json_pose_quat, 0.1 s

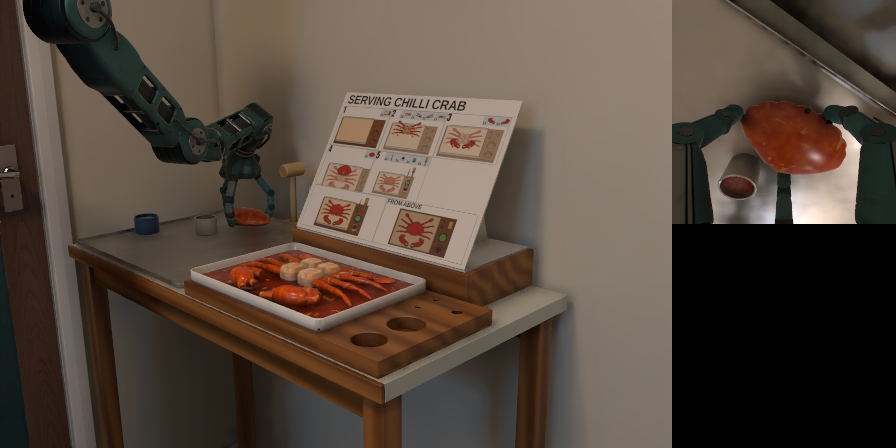R 490 346 36, 0 -1 -100, 24 -97 1, 106, tips 0 -62 153, 52 30 153, -54 31 152. Base. Camera -120 -1235 434, 47 85 -25, 87 -49 -2
{"arm": {"position": [0.490, 0.346, 0.036], "rotation": [0.003, 0.992, 0.123, 0.001], "gripper": 0.106, "thumb": [0.000, -0.062, 0.153], "index": [0.052, 0.030, 0.153], "middle": [-0.054, 0.031, 0.152]}, "base": [0.000, 0.000, 0.000]}

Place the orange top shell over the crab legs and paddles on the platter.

{"arm": {"position": [0.490, 0.345, 0.054], "gripper": 0.091, "thumb": [0.000, -0.054, 0.153], "index": [0.039, 0.022, 0.152], "middle": [-0.039, 0.023, 0.152]}}
